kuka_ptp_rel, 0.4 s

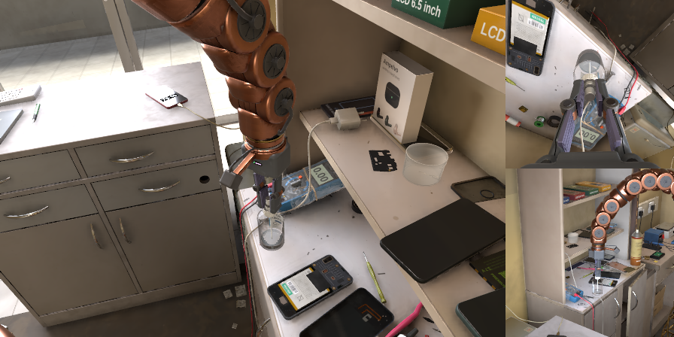R joints 10 16 -1 22 1 16 -7, 602 -87 808, 0 0 -100, 5 100 0, 15. Torso joints 555. Camera 198 -353 1266, 64 47 -61, 54 -84 -8

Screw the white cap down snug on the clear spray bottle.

PTP_REL {A1 4.28, A2 -0.04, A3 -4.50, A4 -0.10, A5 8.37, A6 0.17, A7 31.69}
GRIP(8.7)
